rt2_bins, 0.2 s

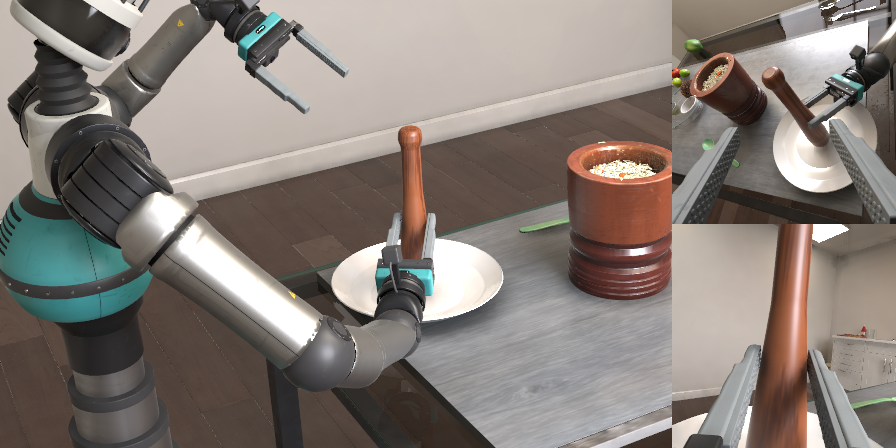R 502 45 131, 55 78 30, 81 -58 1, 41. L 420 172 330, 47 -70 -54, -88 -29 -38, 80. Camera -196 -1341 878, 34 83 -43, 91 -41 -7

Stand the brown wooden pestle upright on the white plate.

0 128 128 126 128 128 128 250 128 128 128 128 128 128 0
